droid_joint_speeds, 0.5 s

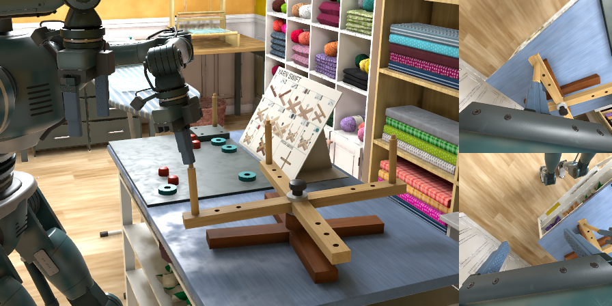R joints -8 126 28 110 -50 93 -148, 352 -326 360, 0 0 -100, 0 100 0, 110. L joints 97 3 -87 86 -96 90 -118, 458 -77 210, 22 -4 -97, 34 94 4, 0. Torso joints 396. Base. Camera 744 -1241 634, -16 93 -33, 99 17 0

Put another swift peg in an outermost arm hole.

[0.01, -0.01, 0.00, 0.01, 0.00, 0.00, 0.01, 0.00, 0.05, 0.01, 0.10, -0.13, 0.15, 0.07, -0.14, 1.00, 0.002, 0.000, 0.000, 0.000]
